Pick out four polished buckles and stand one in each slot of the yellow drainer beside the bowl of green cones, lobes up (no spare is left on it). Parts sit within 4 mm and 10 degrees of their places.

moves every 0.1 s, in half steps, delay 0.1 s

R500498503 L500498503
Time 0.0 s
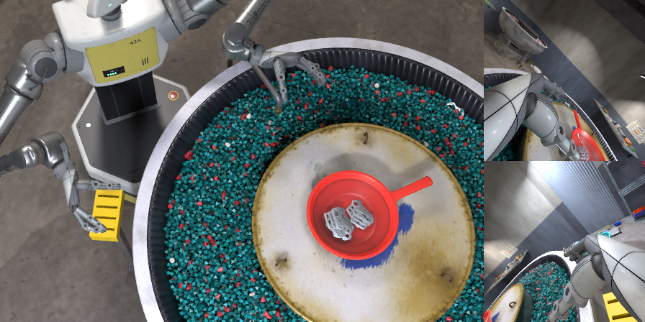C568 R430904379594524476474508404104t509490633i525612635m507613635r489613631e320941420 L562877459548516414413500452103t509510633i525388635m506387635r489387631e555847559

R500496503 L500496503
R498488501e500490500 L498488501e498486497
R498476501e500478500 L498476501e499472496
R498462501e501466502 L498462504e499460496
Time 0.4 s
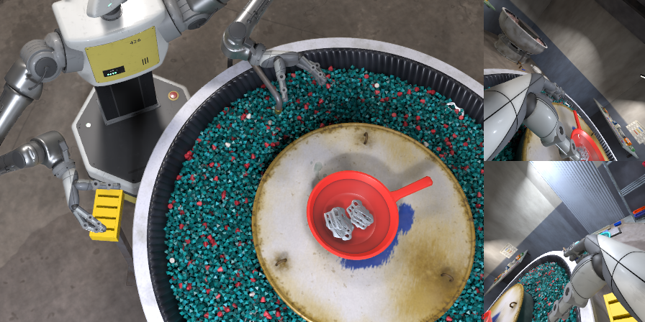C568 R430903379594524476474508404104t509490633i525612635m507613635r489613631e320940419 L562876459548516414412500452103t509510633i525388635m506387635r489387631e555847559

R500454503e502458499 L498454504e499454498
R500446503e502450496 L500446503e498454501
R500448503e502452496 L500448503e500456500
R498450501e502454499 L500450503e499454498
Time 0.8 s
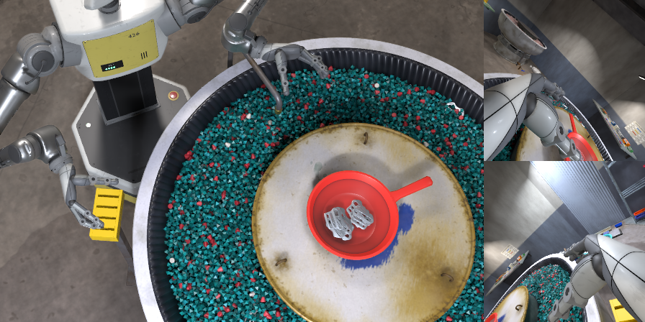C568 R430893379594524476474508404104t509490633i525612635m507613635r489613631e320931419 L562866459548516414412500452103t509510633i525388635m506387635r489387631e555839560

R498452501e502456499 L498452501e498452497
R500454503e502458499 L498454501e498454497
R500454503e502458499 L500454503e499456498
R500456503e500460500 L500458503e499454496
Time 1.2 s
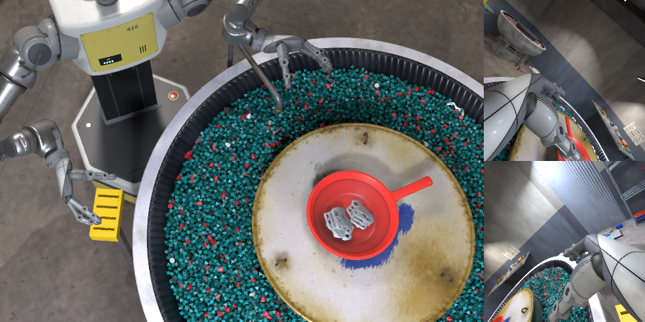C568 R430883379594524476474508404104t509490633i525612635m507613635r489613631e320921419 L562856459548516414412500452103t509510633i525388635m506387635r489387631e555829560

R500456503e500460500 L500458503e499454496
R498456501e500458500 L500456503e498454497
R498456501e500458500 L500454503e499454498
R500456503e500458500 L497454502e499454496
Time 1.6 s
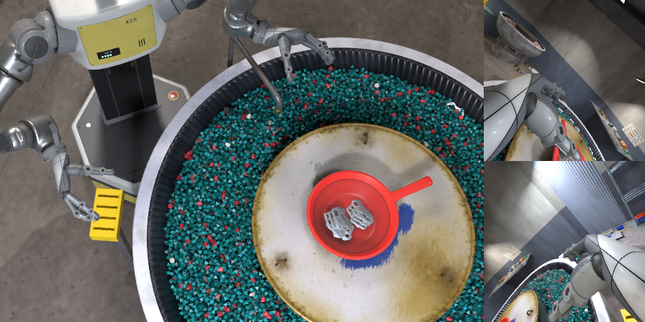C568 R430873379594524476474508404104t509490633i525612635m507613635r489613631e320910419 L563846459548516414412500452103t509510633i525388635m506387635r489387631e555818560

R500454503e502458499 L497454502e499454496
R500454503e502458499 L500456503e498454497
R497458502e501460502 L500458503e498454497
R497458502e500460500 L500458503e498456497
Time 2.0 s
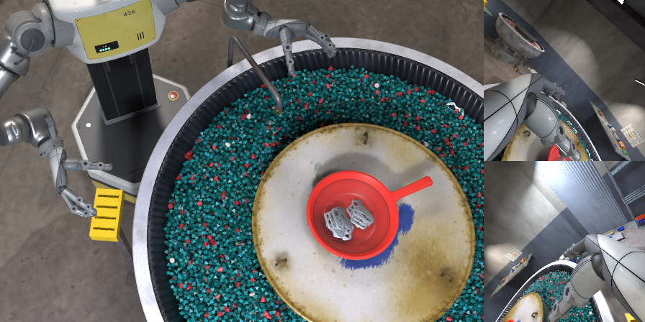C568 R431865379594524476474508404104t509490633i525612635m507613635r489613631e320903419 L562838459548516414413500452103t509510633i525388635m506387635r489387631e555811560

R500460503e500462500 L500458503e499458496
R500464503e500464503 L500464503e500456493
R500474503e499472506 L498474504e498456491
R498484501 L498486504e497472492
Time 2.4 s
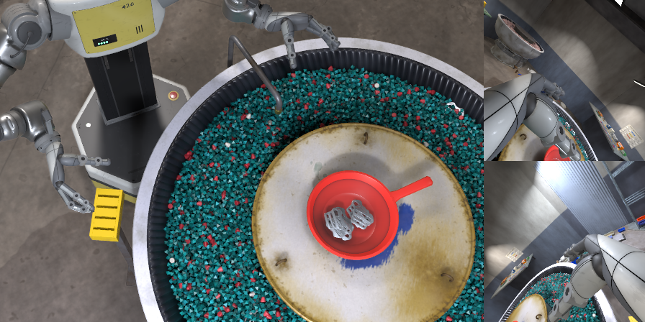C568 R430857379594524476474508404104t509490633i525612635m507613635r489613631e320895419 L563830459548516414413500452103t509510633i525388635m506387635r489387631e555803560

Le499490496
hold
hold
hold
hold
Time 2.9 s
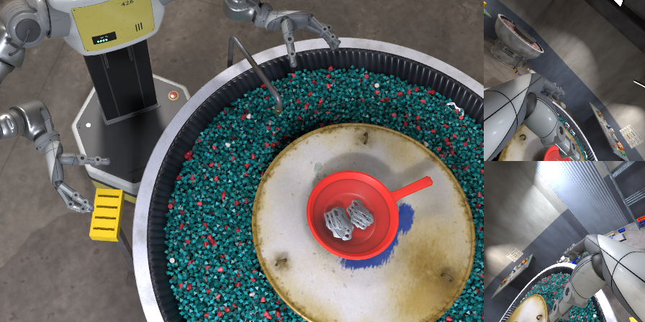C568 R430856379594524476474508404104t509490633i525612635m507613635r489613631e319893420 L562829459548516414413500452103t509510633i525388635m506387635r489387631e555799559

Li499500500m500502500
Li497500500m499521498r499511501
L498498501i494500500m498547484r499545493
Li493500500m500558458r500563468
Lm501542454r501554444
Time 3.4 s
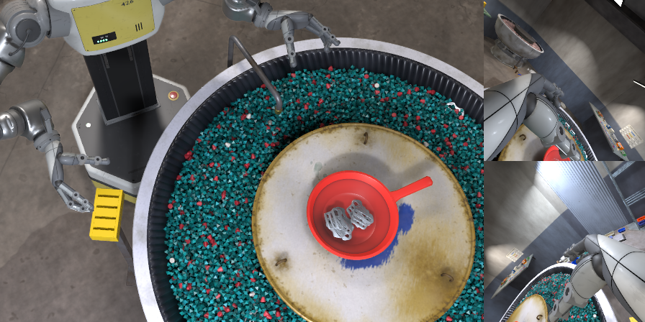C568 R430856379594524476474508404104t509490633i525612635m507613635r489613631e319893420 L562829459548516414413500452082t509510633i519388634m505435618r487432623e555799559

Li497500500m502518467r502525450
Lr501505472
Lm500501493
Lm500500495r500500497
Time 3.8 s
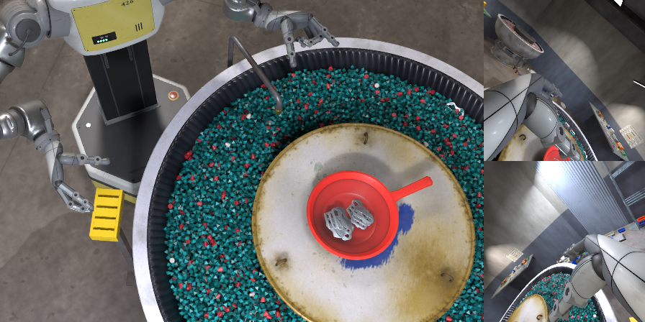C568 R430856379594524476474508404104t509490633i525612635m507613635r489613631e319893420 L562829459548516414413500452073t509510633i516388634m507453585r489457573e555799559

Lm500500496
L500506503501500504500
L497518502503502510500
L497530502505504519500e499504506
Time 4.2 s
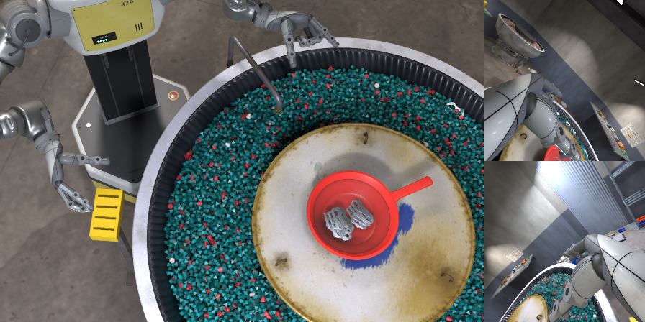C568 R430856379594524476474508404104t509490633i525612635m507613635r489613631e319893420 L562831459547518414412498452073t509510633i516388634m507453580r489457571e555799559

L494542502505504526500e499502508
L488554504505506536500e500506510
L480564503504506545500e504508512
L470568503503506553500e505510514
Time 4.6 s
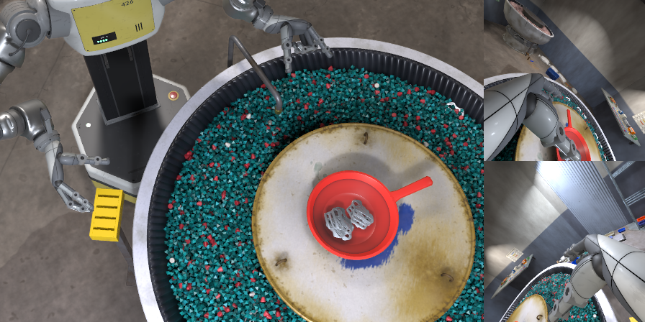C568 R430856379594524476474508404104t509490633i525612635m507613635r489613631e319893420 L559843459537532413414477455073t509510633i516388634m507453580r489457571e555801562

L460572503502506562500e505514516
L446568501499504571500e508516517
L430560498493502580500e508520517
L418546492488498587500e511522517
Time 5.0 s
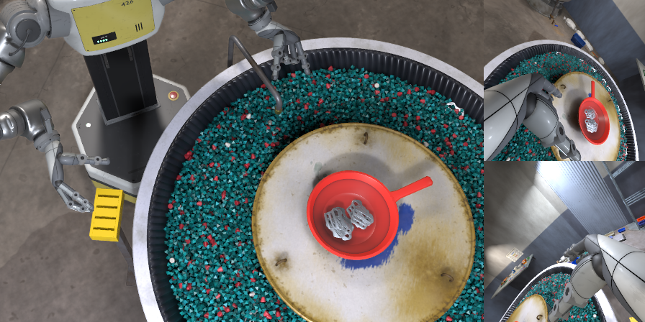C568 R430856379594524476474508404104t509490633i525612635m507613635r489613631e319893420 L550857459520543412430443457073t509510633i516388634m507453580r489457571e556803564

L412526484483494593500e512528516
L409500473476490601500e513530518
L417470463471484605500e515532516
L432442454469476609500e520536513
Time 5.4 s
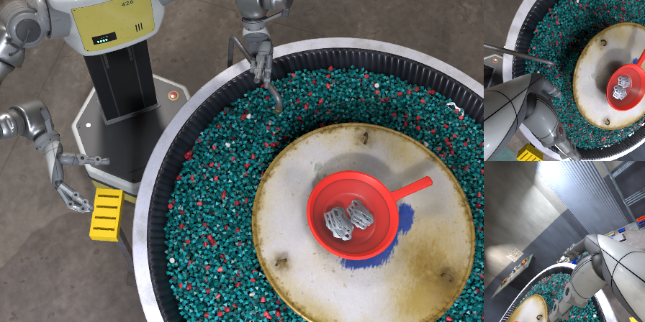C568 R430856379594524476474508404104t509490633i525612635m507613635r489613631e319893420 L529859453497532405496405468073t509510633i516388634m507453580r489457571e558808569

L458418444466468611500e522542509
L493400438465460612500e523544507
L532394436465452612500e522544503
L573396434466444611500e523544500
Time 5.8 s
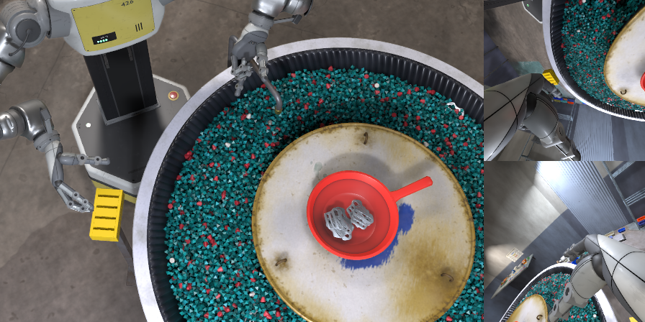C568 R430856379594524476474508404104t509490633i525612635m507613635r489613631e319893420 L525842441506512401564423494073t509510633i516388634m507453580r489457571e561813570

L612412440471438610500e522544496
L644438448475432607500e522542493
L665470460482428602500e522538489
L679506474488426597500e518534484
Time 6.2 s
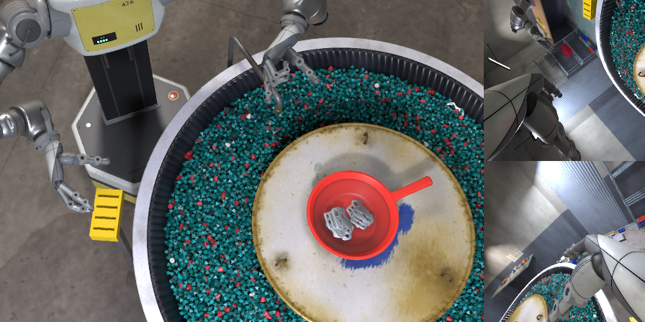C568 R431856379594524476474508404104t509490633i525612635m507613635r489613631e319893420 L557826429546518413588501547073t509510633i516388634m507453580r489457571e565821569

L680542492496424591500e519532483
L668570506503424586500e518530481
L649602520510426580500e517528479
L623616532516432574500e514522479
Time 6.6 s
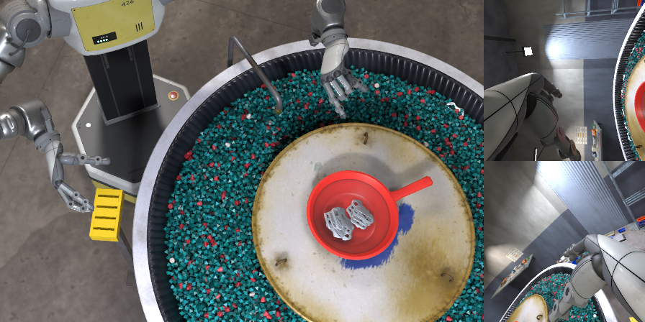C568 R431856379594524476474508404104t509490633i525612635m507613635r489613631e319893420 L593842430562556444537542583073t509510633i516388634m507453580r489457571e568826566

L598626543521436567500e513518478
L573624550523440560500e513518478
L550620555526446553500e511516479
L530610555525454546500e510514480
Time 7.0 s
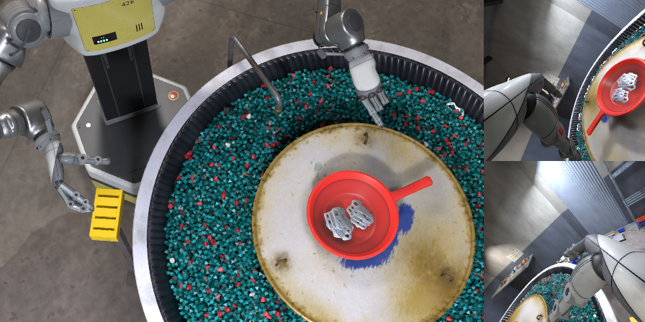C568 R431856379594524476474508404104t509490633i525612635m507613635r489613631e319893420 L608866439548584475487535593073t509510633i516388634m507453580r489457571e570829564

L514594552523460540500e509510478
L503580548521466534500
L497564540519474528500
L494548532517480522500
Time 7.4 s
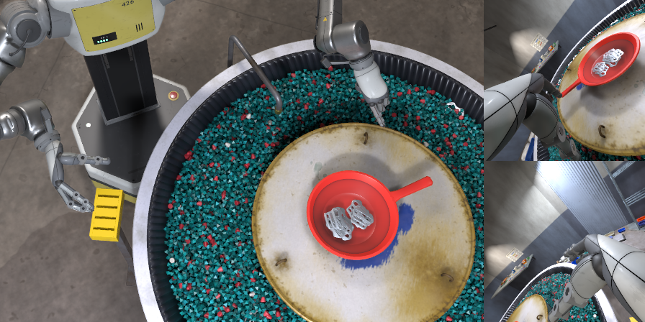C568 R431856379594524476474508404104t509490633i525612635m507613635r489613631e319893420 L611888451522597502453509588073t509510633i516388634m507453580r489457571e571831561

L494530525514486515500
L494516515508492507500
L495504506502498503500
hold
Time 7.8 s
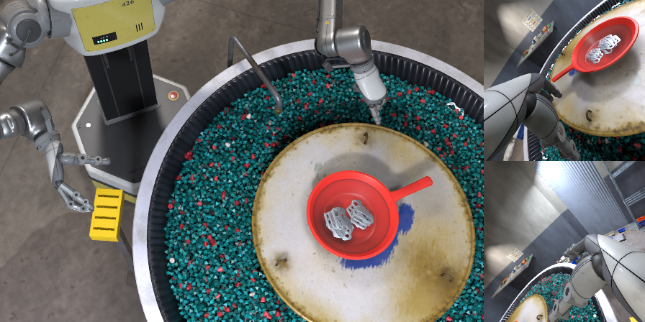C568 R431856379594524476474508404104t509490633i525612635m507613635r489613631e319893420 L610893455515598509447500585073t509510633i516388634m507453580r489457571e572831560

hold
L498498501
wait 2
L497496502
L495496504
hold
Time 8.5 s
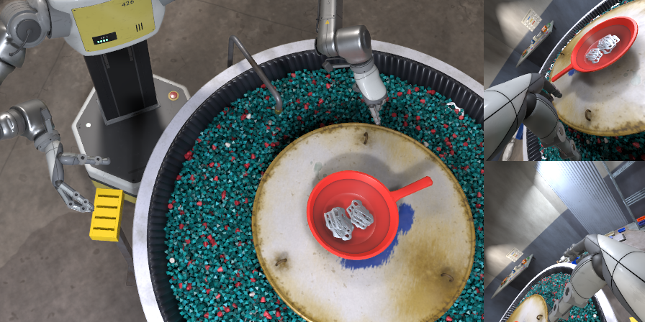C568 R431856379594524476474508404104t509490633i525612635m507613635r489613631e319893420 L609893455514599509447500585073t509510633i516388634m507453580r489457571e572831560

L497496502
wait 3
Ri498500500m499490500r500496501
Ri495500500m498463491r499475498
Ri493500500m499441467r499439478
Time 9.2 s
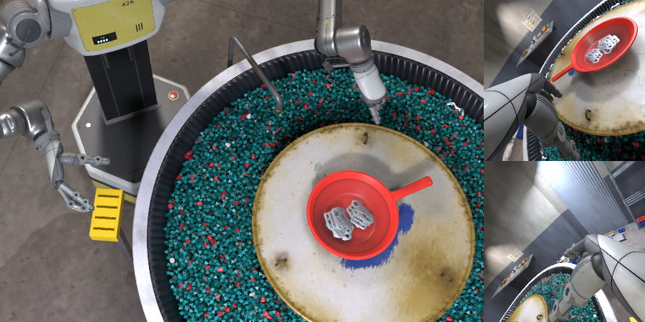C568 R431856379594524476474508404103t509490633i524612635m506606635r489611632e319893420 L609892455515599509447500585073t509510633i516388634m507453580r489457571e572831560

Ri494500499m501449450r500437450
Rr502461445
Rr502490462
Rm501498492r501500486
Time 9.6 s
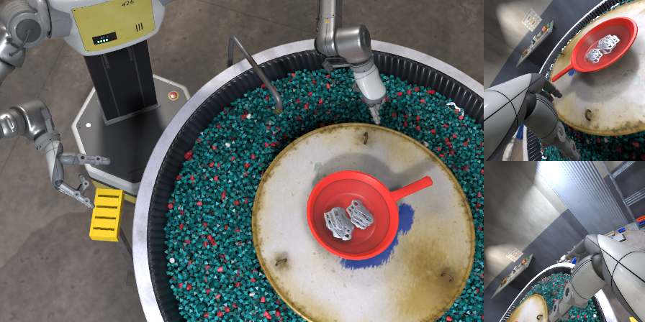C568 R431856379594524476474508404072t509490633i517608636m506548585r489543576e319893420 L609892455515599509447500585073t509510633i516388634m507453580r489457571e572831560

Rm500499495r500500496
hold
R503504508504498499500r500500499
R515514524513492498500e499490496
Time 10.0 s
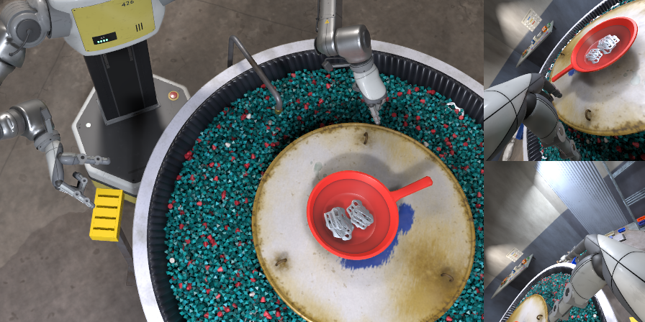C568 R431857379594524477474509404071t509490633i517608636m506547580r489543572e320893419 L609892455515599509447500585073t509510633i516388634m507453580r489457571e572831560

R528528544528486494500e494474492
R537544565544480492500e490460490
R540560583562480493500e486448485
R531574597582484495500e486436485
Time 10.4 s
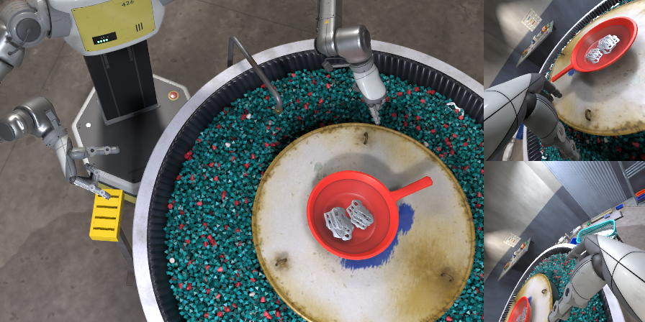C568 R439866392597523496487539409071t509490633i517608636m506547580r489543571e318885417 L609893455515599509447500585073t509510633i516388634m507453580r489457571e572831560

R515582606598492501500e483426488
R495584609612504505500e478420494
R473578603622520512500e473416501
R456568594627534522500e474416505
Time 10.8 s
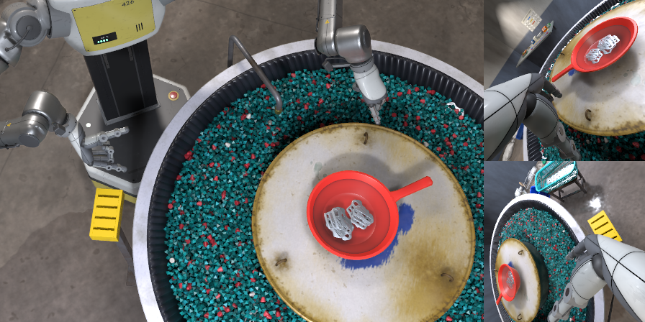C568 R440881412597521509486586452071t509490633i517608636m506547580r489543571e315874416 L609892455515599509447500585073t509510633i516388634m507453580r489457571e572831560

R447556583625548528500e478420507
R442542569620558532500e477426513 Le501498494
R442526556611562537500e476436518 Le501496494
R445514544599562535500e481442522
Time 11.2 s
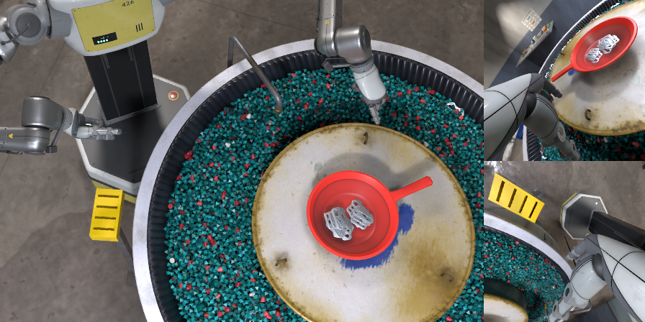C568 R428893429592540495468579552071t509490633i517608636m506547580r489543571e307854420 L609892455515599509447500585073t509510633i516388634m507453580r489457571e571830560

R454506532585558533500e482458519
R466500521569550528500e482468516
R475498514549536521500e488480511
R485498506528522511500e496490508
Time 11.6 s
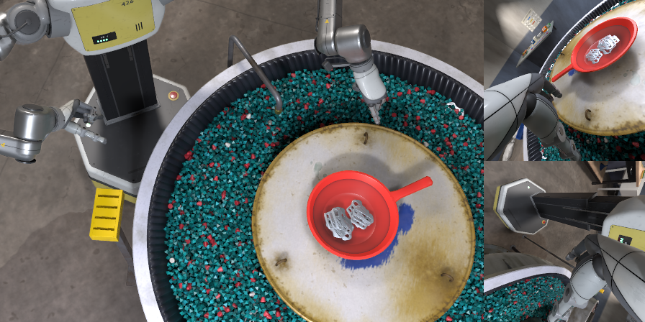C568 R420895434578562490483536592071t509490633i517608636m506547580r489543571e304846424 L609893455514599509447500585073t509510633i516388634m507453580r489457571e571830560

Re500496503
R497498502503502500500
hold
hold
hold
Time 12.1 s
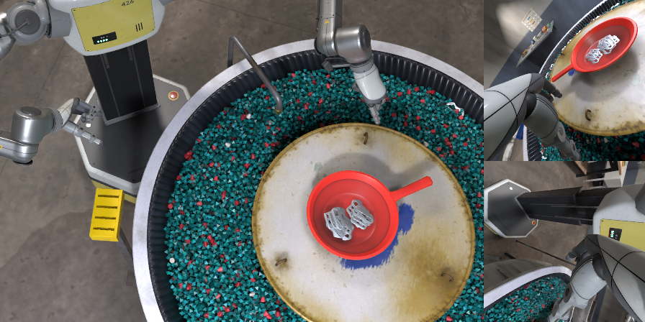C568 R419895434576564490487531594071t509490633i517608636m506547580r489543571e303845424 L609892455515599509447500585073t509510633i516388634m507453580r489457571e571830560

hold
hold
R497498502
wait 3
B501500499
B508500494
B520500486
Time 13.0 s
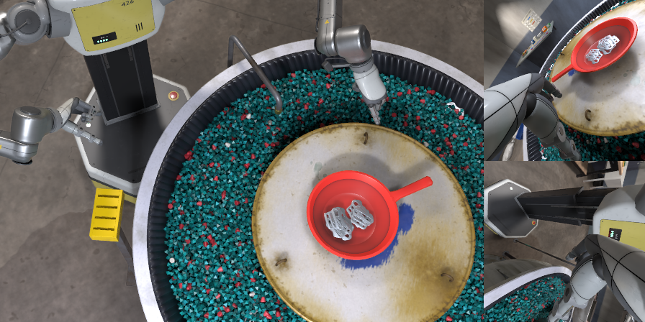C568 R419895434576564490487531594071t509490633i517608636m506547580r489543571e303845424 L609892455515599509447500585073t509510633i516388634m507453580r489457571e571830559

B533499477
B543499471
B549499467
B551499465
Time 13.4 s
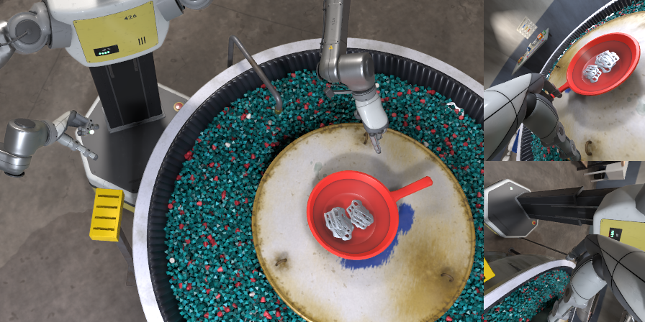C568 R418895420576564484494531595071t509490633i517608636m506547580r489543571e301845420 L609893428515599508454500589073t509510633i516388634m507453580r489457571e577831539

B550498465
B546498468
B537499474
B526500481
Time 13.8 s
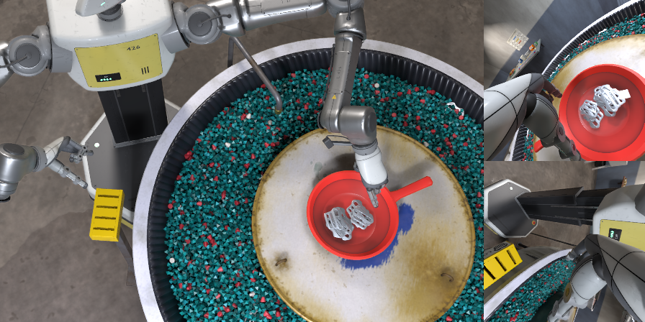C568 R414895401574564477503531595071t509490633i517608636m506547580r489543571e298845413 L604893390516599507462500593073t509510633i516388634m507453580r489457571e584830504

B513500490
hold
hold
hold
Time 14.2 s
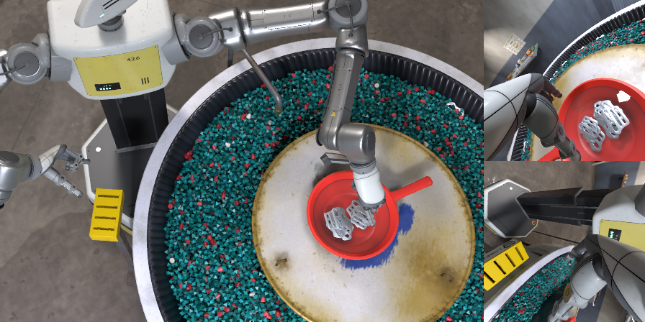C568 R412895398573564475505531595071t509490633i517608636m506547580r489543571e296845411 L602892382516599506465500594073t509510633i516388634m507453580r489457571e585830492

hold
hold
hold
hold
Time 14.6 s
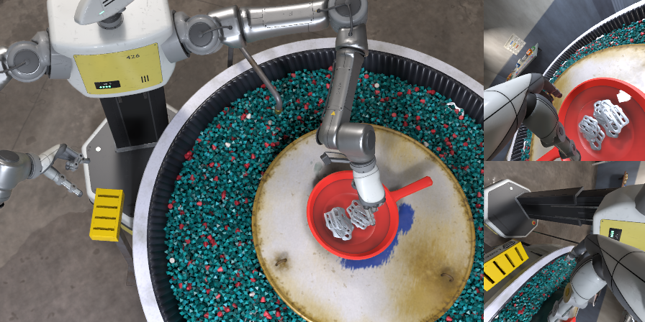C568 R412895397573564475505531595071t509490633i517608636m506547580r489543571e296845411 L603893381516599506465500594073t509510633i516388634m507453580r489457571e586830491

hold
hold
hold
L499500499
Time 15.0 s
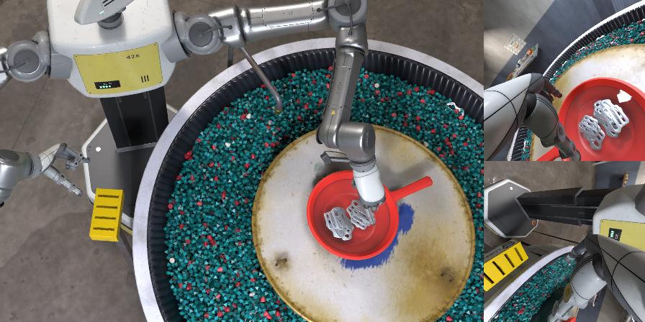C568 R412895398573564475505531595071t509490633i517608636m506547580r489543571e296845411 L603892382516599506465500594073t509510633i516388634m507453580r489457571e586830492

hold
hold
hold
hold
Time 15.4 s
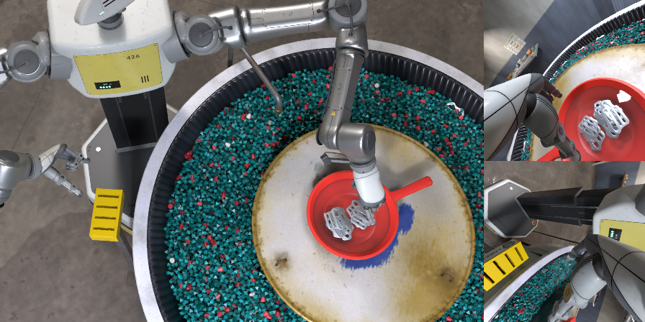C568 R412895398573564475505531595071t509490633i517608636m506547580r489543571e296845411 L603893382516599506465500594073t509510633i516388634m507453580r489457571e586830491

hold
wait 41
R500500500t500502500i499503499 L496502502t500498500i500504501
R510500498492496503500t501506501i500499500 L484524497501502496500t501496501
R522500496485492505500t501509501i499496500 L471548490502504489500
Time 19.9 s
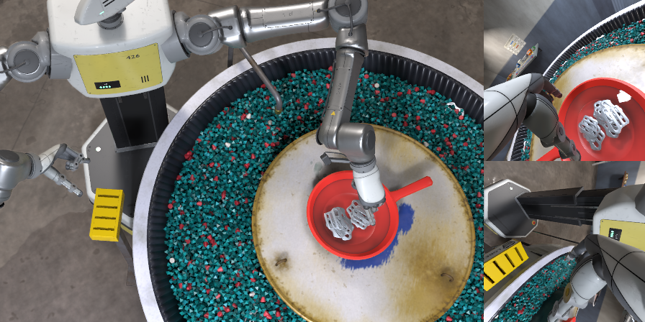C568 R412895397573564475505531595071t509490633i517608636m506547580r489543571e296845411 L602893382516599506465500594072t509510633i516389634m507453580r489457571e586830491

R535500494478488510500t502510500i500493499 L462570485502504486500
R543500490472486513500t501504500i500495499 L458580484502504483500
R548498489468484515500t500503500i500497498 L457582486502506483500
R549498487468484515500t500502500i500502499 L460576488502506486500
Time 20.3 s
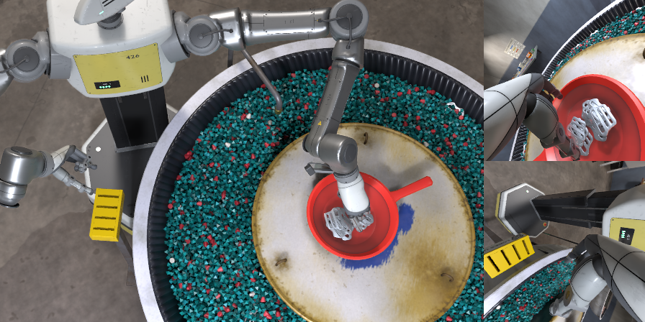C568 R420895395571564471493548588056t510501634i516598636m506547580r489543571e307845396 L595908378527596507468502595067t509506634i516392635m507453580r489457571e588840484

R549500490468484515500i500501500 L471562493501504490500
R548500492467484513500t500508501i500493501m500500498r500500499 L486550498
R548500492465484515500t500499500i500499500m500501500r499500500 L499540501500500497500
R545498492468484515500t500504500i500495500m500500499r500500499 L503534503
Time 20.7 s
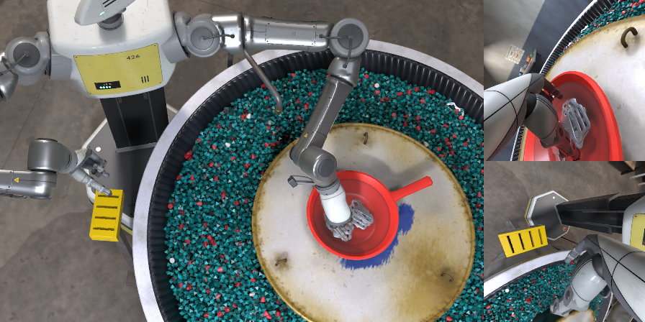C568 R429896392569564465480563575052t511504634i516598636m506547580r489543571e320843385 L590920376533594507470503595067t509506634i516392635m507453580r489457571e588846480

R528498496481490510500t500497499i500504499m500500501r500500501 L501518501
L500506503
hold
Rt500499500i500501500
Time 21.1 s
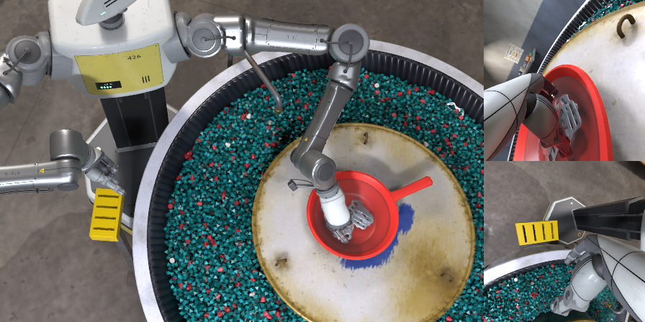C568 R436895391567563460470572563053t511504634i516598635m506547580r489543572e331840378 L591925377534594507470503595067t509506634i516392635m507453580r489457571e588848479

hold
hold
R500500500 L500498500
hold
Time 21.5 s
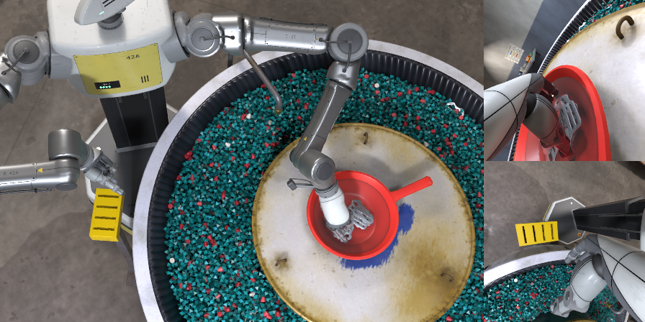C568 R436895391567563460470572563053t511503634i516599635m506547580r489543572e331840378 L591925377534594507470503595067t509506634i516392635m507453580r489457571e588848479

L497496500
hold
R497498503
hold
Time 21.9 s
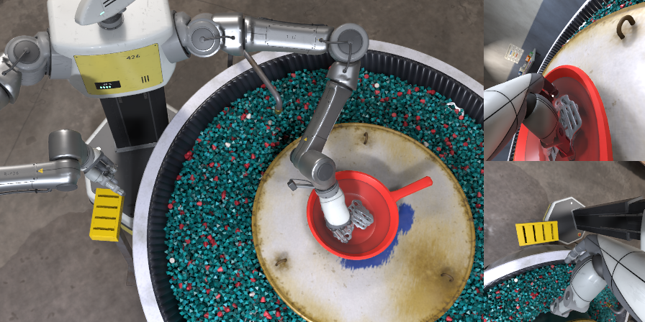C568 R436896391567563460470572563053t511503634i516599635m506547580r489543572e331840378 L591925376534594507470503595067t509506634i516392635m507453580r489457571e588848479

L499498501t500497500i500505500
L499500499t501494500i500508500
L498500496t501491500i500510500
L497498495t502491500i500505500
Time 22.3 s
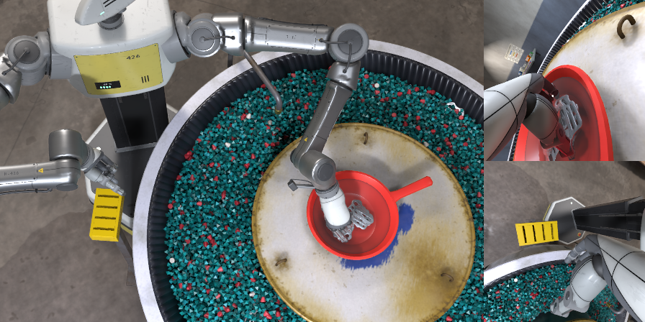C568 R436895391567563460470572563053t511503634i516599635m506547580r489543572e331840378 L592925376534594507470503595059t510502634i516398635m507453580r489457571e588849479

L497498495t501497500i500504500
L497498495i500501500
Lt500497500i500506500m500500499r500500499
L498496496t500500499i500501500m501500500r501500500
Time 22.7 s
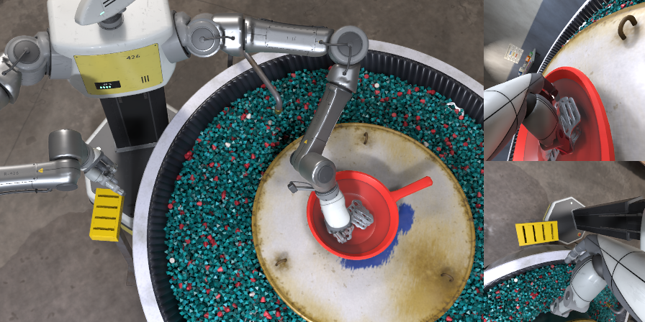C568 R436896391567563460470572563053t511503634i516599635m506547580r489543572e331840378 L591925375534594507470503595052t511496634i516403635m507453580r489457571e588850478

L498496496t500499500i500502500m501500500
L498498496t500499500i500498500m500500501
L497498497t500499500m499500500
Lr499500500
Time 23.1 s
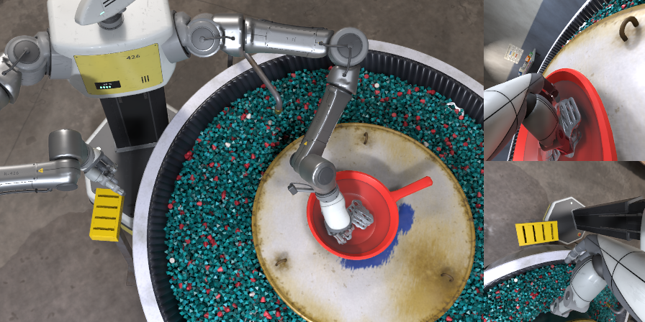C568 R436896391567563460470572563053t511503634i516599635m506547580r489543572e331840378 L592925373534594507470503595049t511495634i516405635m507453580r490457571e588850476

hold
hold
hold
hold
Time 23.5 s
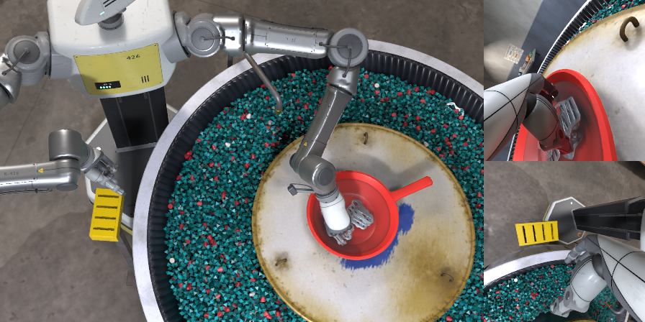C568 R436895391567563460470572563053t511503634i516599635m506547580r489543572e331840378 L591925373534594507470503595049t511494634i516404635m506453580r489457571e588850476

L496496502
hold
hold
hold
